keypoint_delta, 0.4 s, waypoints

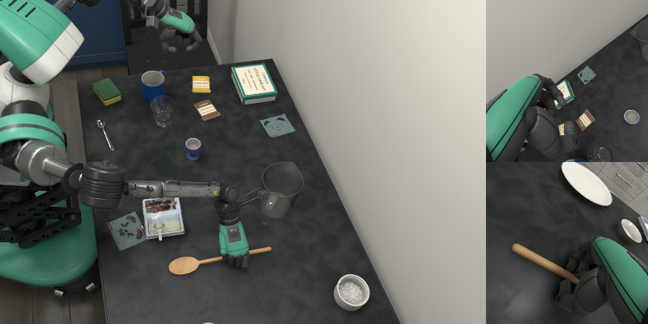R 121 1218 579, 10 99 2, 24 -1 -97, 6, tips 17 31 106, 18 62 108, 6 43 75, -10 40 66, -22 39 59. L -81 842 1000, 0 100 0, -96 0 -29, 14, tips 17 -26 106, 17 -67 107, 6 -43 74, -10 -41 66, -22 -39 59. Camera 1214, 8 79 60, 99 -11 0

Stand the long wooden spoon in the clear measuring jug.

R500503499501500494498500507t500504501i500493501m500501500r500501500l500500500 L501500500504501501495501498t500500500i500500500m500500500r500500500l500500500
